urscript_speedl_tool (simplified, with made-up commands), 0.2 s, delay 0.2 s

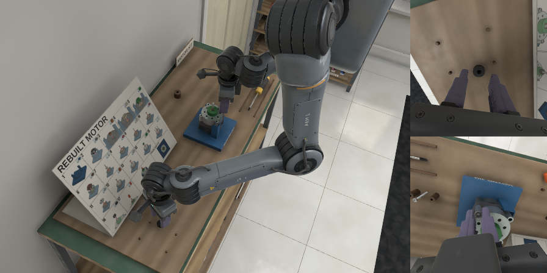R 125 961 915, 0 100 0, -5 0 -100, 14. L -67 1029 522, 0 100 0, -64 0 77, 37. Base. Camera 1087, 5 78 63, 100 -6 0

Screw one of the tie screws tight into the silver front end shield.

right: speedl(in_tool([-0.002, -0.001, -0.006, 0.02, 0.00, -2.10]), a=5)
right: rq_move(218)
left: speedl(in_tool([0.000, 0.000, 0.000, 0.00, 0.00, 0.00]), a=5)
left: rq_move(156)
set_base([0.000, 0.000, 0.00])
